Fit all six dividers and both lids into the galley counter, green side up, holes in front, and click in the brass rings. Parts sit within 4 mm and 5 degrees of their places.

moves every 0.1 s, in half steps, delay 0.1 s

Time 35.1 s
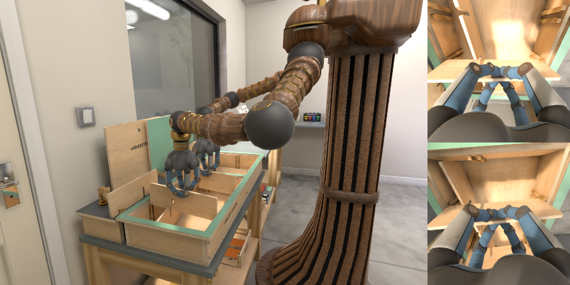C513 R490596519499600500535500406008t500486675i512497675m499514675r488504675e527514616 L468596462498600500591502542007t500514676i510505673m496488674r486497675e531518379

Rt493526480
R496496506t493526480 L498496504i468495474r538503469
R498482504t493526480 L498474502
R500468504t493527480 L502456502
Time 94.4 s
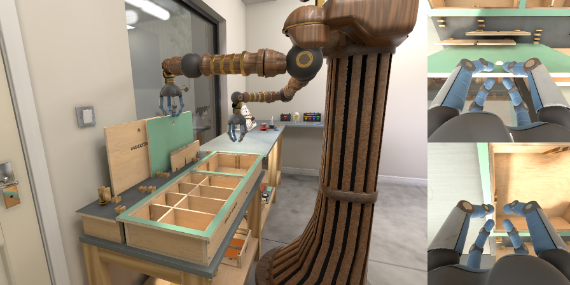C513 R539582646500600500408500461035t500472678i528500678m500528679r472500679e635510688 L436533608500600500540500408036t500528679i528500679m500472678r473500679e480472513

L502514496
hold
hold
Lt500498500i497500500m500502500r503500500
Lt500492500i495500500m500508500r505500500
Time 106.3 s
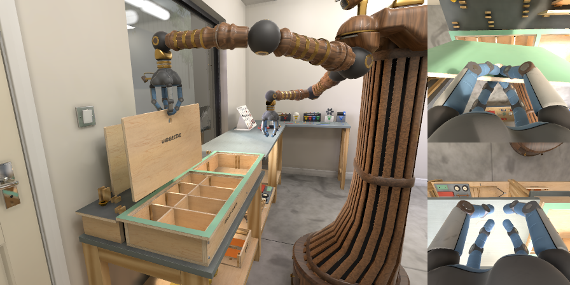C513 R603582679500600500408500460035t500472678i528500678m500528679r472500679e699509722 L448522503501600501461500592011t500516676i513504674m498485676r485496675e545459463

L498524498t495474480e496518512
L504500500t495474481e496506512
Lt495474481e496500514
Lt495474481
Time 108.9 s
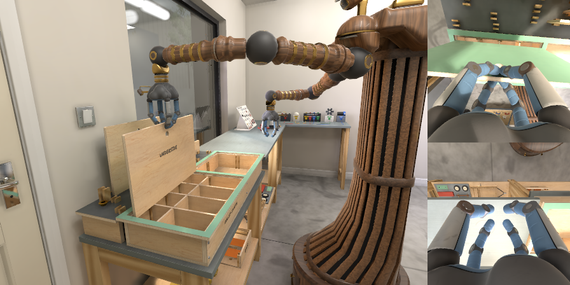C513 R603582679500600500408500460035t500472678i528500678m500528679r472500679e699509722 L447534502500600500453500588011t500515676i513504674m498485676r485496675e544464462

L508494506t496474480
L508496508498500502500t496474480
L502494508t496474480
L490492512498500500500t496474481
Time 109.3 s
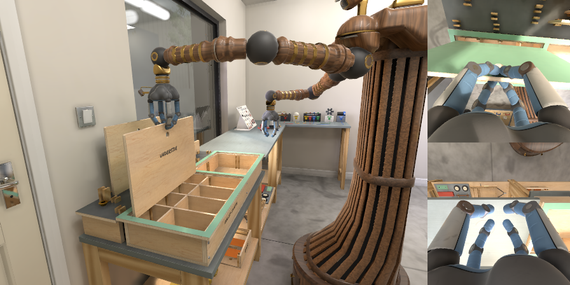C513 R603582679500600500408500460035t500472678i528500678m500528679r472500679e699509722 L447535503499600498453501588011t500515676i513504674m498485676r485496675e544465462

L482490514t496474481e482502554
L480492514t496474480m517535470e482500556
L482490510t496474480
L488488508t496474481
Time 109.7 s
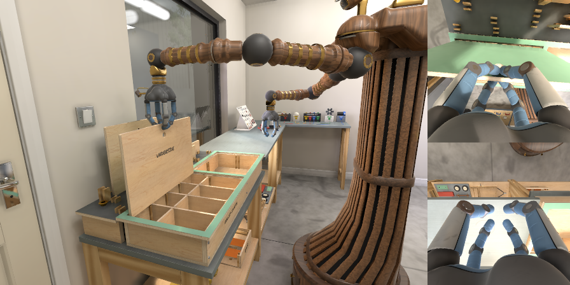C513 R603582679500600500408500460035t500472678i528500678m500528679r472500679e699509722 L442535505500600498453502588011t500515676i513504674m498485676r485496675e541465470

L494490506t496474481
L500496502t496474480
L504498500t496474480
Lt496474480
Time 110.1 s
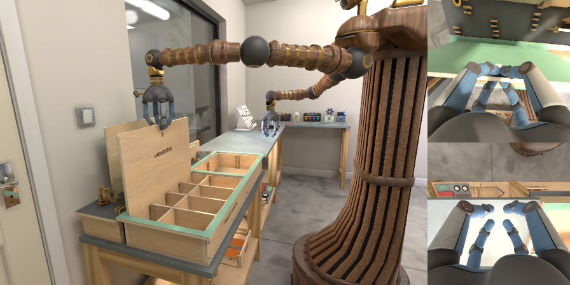C513 R603582679500600500408500460035t500472678i528500678m500528679r472500679e699509722 L440536506499600498453502588011t500515676i513504674m498485676r485496675e541466473

Lt496474480
Lt496474481
Lt496474480
Lt496474480
Lt496474480
Lt496474480
Lt496474480
L510492496502500502500t496477483i480480486m516531475r524521482
L524490490504500508500t497480486i484481489m515528479r520519485
L540492484506500512500t497482488i486482491m515525482r518518488
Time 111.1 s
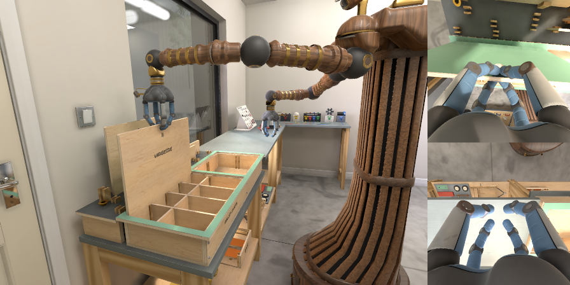C513 R603582680500600500408500460035t500472678i528500678m500528679r472500679e699509722 L441536506498600498453501588011t500516676i513504674m498485676r485496675e542465467

L552494478508500516500t497483489i488483492m514523483r517517488e541496398
L556498476510500520500t497484490i489483493m514522485r516517490e549496394
L562502474510500522500t498484490i489484493m513521485r515516490e557500394
L568506472512500522500t498485491i490484494m513520486r514516491e569506392
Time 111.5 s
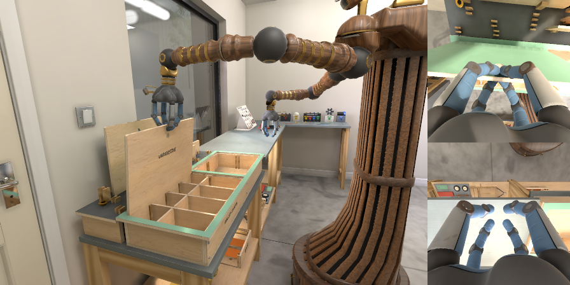C513 R604582679500600500408500460035t500472678i528500678m500528679r472500679e700509722 L451536502484599503454490588012t500516676i514504675m498485676r485496676e554464442

L574512471512500524500t498485491m513520487e579512393
L582522467512500522500t498486491i491485494m513519487r513516491e583524399
L592532463510500520500t498486491e587530407
L592544463508500516500t498486491m512519487e587532419
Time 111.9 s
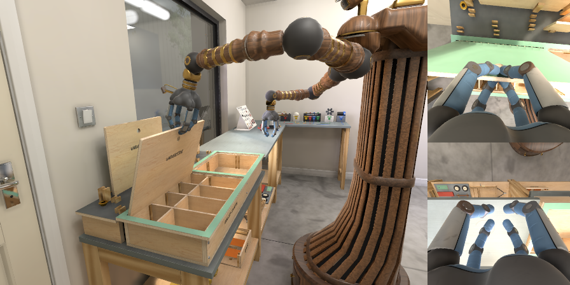C513 R604582679500600500408500460035t500472678i528500678m500528679r472500679e699509722 L467540495467594510457476587012t500516676i514504674m498485676r485496676e574467419

L588554465508500512500t498486491i491485495e578538435
L580562469506500510500t498487492e576560441
L576572471506500508500t498487492r514516491e580602451
L568578472504500508500t498487493e580618461
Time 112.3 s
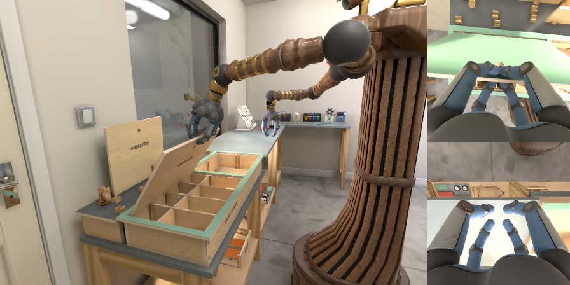C513 R604582679500600500408500460035t500472678i528500678m500528679r472500679e699509722 L484550489457589514460468586012t500515676i514504674m498484677r484495676e589474408

L560580474504500508500t498488493e578606473
L554584478504500508500t498489493e574588481
L548582482504500508500t498491495i491488495m511519488r514515491
L542584484502500506500t499496498i496496498m504509495r507504496e568596502
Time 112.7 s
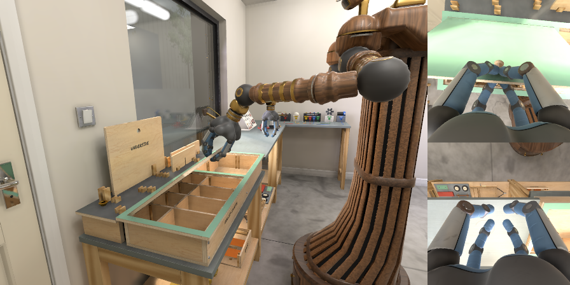C513 R603582679500600500408500460035t500472678i528500678m500528679r472500679e699509722 L498568483448584518464460584013t500514675i515504675m496481678r482493677e613502399

L534582488502500504500t500501500i501500500m501501499r501501499e566604512
L526576492502500504500t500502501i502500501m502500499r501502499e552580514
L520570492502500504500t500502501i501501501m503503499r503503499e540554512
L516562494502500504500t500502501i501500501m504503499r502504499e532542512
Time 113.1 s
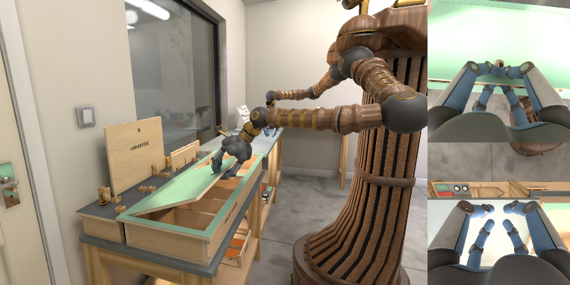C513 R603582679500600500408500460035t500472678i528500678m500528679r472500679e699510722 L505583481444580520466456583017t500514675i515504674m493478679r479490678e625518401

L512554496502500504500t500502500i502500500m504503498e522530510
L508544498500500504500t500505500i505500500m505501497r501505497e506508502
L506536500500500502500t500505500i506500500m506501496r502506496e494494498
L504524500500500500500t500505501m506502497r503507496e490492498
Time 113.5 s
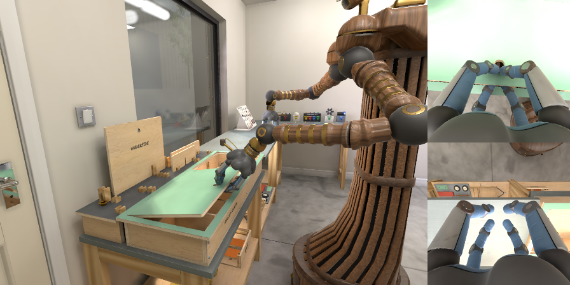C513 R604582679500600500408500460035t500472678i528500678m500528679r472500679e699509722 L507596480440577521469453582023t500518675i518505675m493475679r476489678e632525403

L504514500500500500500t500506501i506499501m507500497r502508497e490492498
L506506498496500494500t500510503i510497503m508498498r499512499
L508502500494500486500t500513504i510496504m509497499r497513500
L506496500492500482500t500514504i512495504m508496500r495511500
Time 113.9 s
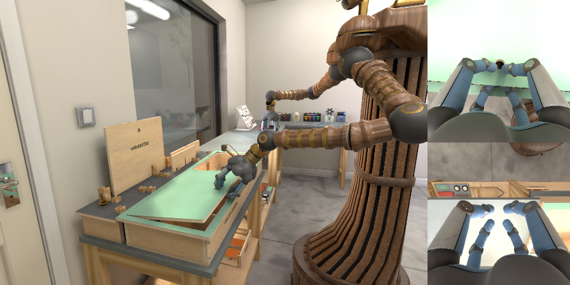C513 R604582679500600500408500460035t500472678i528500678m500528679r472500679e699509722 L508600479441578521468454583036t500527677i526505676m498471677r472494677e629522402

L504496498492500480500t500506502i512494504m506495500r495511499
L504496498494500480500i513493503m505496499r496510498
L504496498494500482500t500500499i511492503m503496499r497509498e444458500
L504496500492500480500i509492502
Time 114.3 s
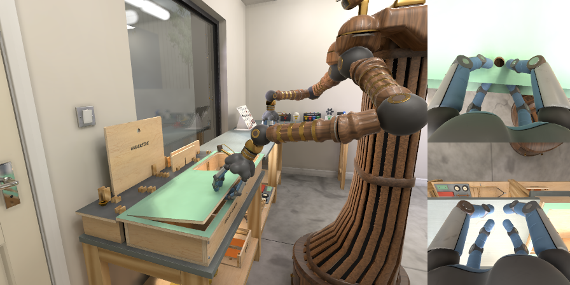C513 R603582679500600500408500460035t500472678i528500678m500528679r472500679e699509722 L509601479452586517463463585053t500535679i538503679m503463679r461501679e619515401

L504496500492498478500t500502500i506492501m501500499
L502498500492498476500
L500502502492500474500t500501500i500496499m499500499r503503498
L498502502490500470500t500495498i489503496m497506498r511500496e418462525
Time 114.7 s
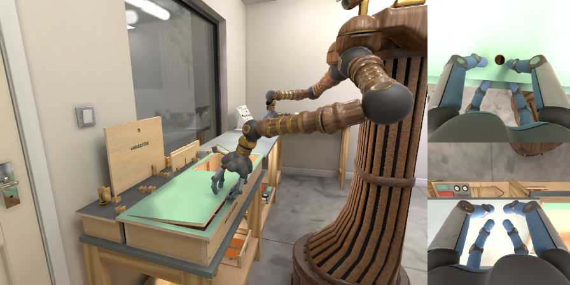C513 R604582679500600500408500460035t500472678i528500678m500528679r472500679e699509722 L510601478465593511458474587056t500537679i545495680m504461678r455502680e607508403

L500502502488500466500i488505496m497506498r511498497
L500488502488504468500i489504497m498506499
L500468502490508474500t500497499i493502498m499505499r505498499
L500456500492508478500t500503502i504500503m499495503r496499503e448454522
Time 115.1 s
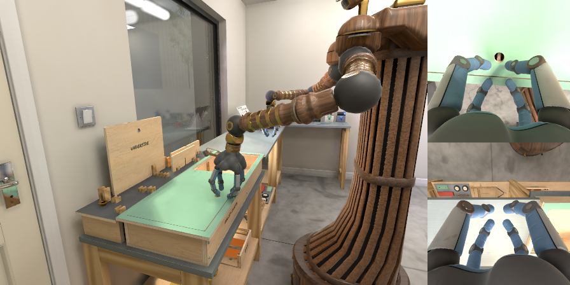C513 R603582679500600500408500460035t500472678i528500678m500528679r472500679e699509722 L510601479488599503456492589046t500532677i533500676m501466676r466501676e591500409

L502458500494508480500t500502502i501500503m500499503r499499503e454460522
L502472500496506486500m500500502r500500502e470478516
Lt500497499i495500498m500505498r505500498e484494510
Lt500499500i499500500m500501500r502500500
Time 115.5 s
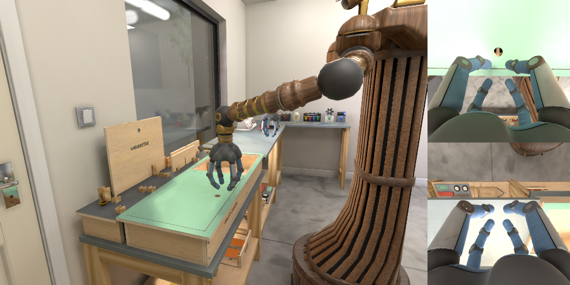C513 R604582679500600500408500460035t500472678i528500678m500528679r472500679e699509722 L510594479500600500460500592048t500534679i534500679m500466679r465500679e585494412

Lm500500501r501500500
Lt500501501m500499501
L502498500
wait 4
L500500500
hold
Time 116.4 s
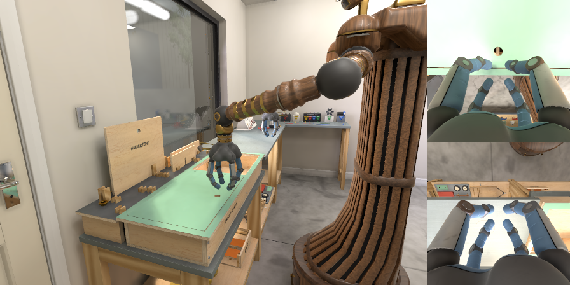C513 R604582679500600500408500460035t500472678i528500678m500528679r472500679e699509722 L510594479500600500460500592047t500533679i534500679m500467679r466500679e585494412

L500500500
hold
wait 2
B501503500
B504509500
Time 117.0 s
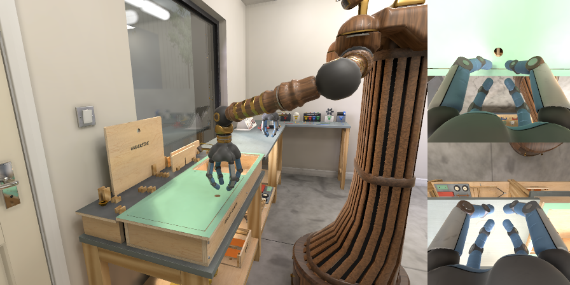C513 R603582679500600500408500460035t500472678i528500678m500528679r472500679e699509721 L510594479500600500460500592047t500533679i534500679m500467679r466500679e585494412

B507517500
B511525500
B514533500
B517540500
